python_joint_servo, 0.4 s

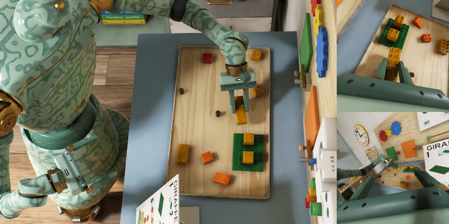R joints 18 30 20 142 -106 77 -38, 442 -178 979, 48 88 -7, 86 -48 -17, 110. L joints 57 42 -31 92 -134 87 -55, 643 237 775, 37 -50 -78, -81 -59 -1, 30. Torso joints 166. Base. Camera 1046 -554 2356, -33 37 -87, 84 53 -10
right.servo_j([0.310, 0.532, 0.345, 2.480, -1.851, 1.352, -0.667])
right.gripper.move(0.110)
left.servo_j([0.991, 0.726, -0.538, 1.597, -2.334, 1.513, -0.958])
left.gripper.move(0.030)
torso.move(0.166)
base.move(0.000, 0.000, 0.000)

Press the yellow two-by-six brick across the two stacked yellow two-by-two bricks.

left.servo_j([1.215, 0.572, -0.665, 1.406, -2.334, 1.581, -1.045])
left.gripper.move(0.001)
